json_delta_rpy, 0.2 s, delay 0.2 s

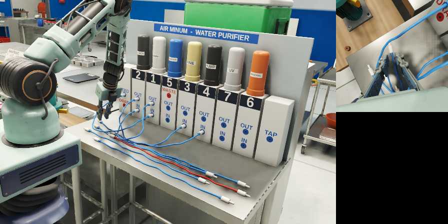R 515 290 53, 12 40 -91, 96 -27 0, 22. Base. Camera -316 -682 563, 76 55 -36, 60 -80 5

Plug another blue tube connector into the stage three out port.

{"arm": {"position": {"x": 2.8, "y": 11.3, "z": -0.8}}}
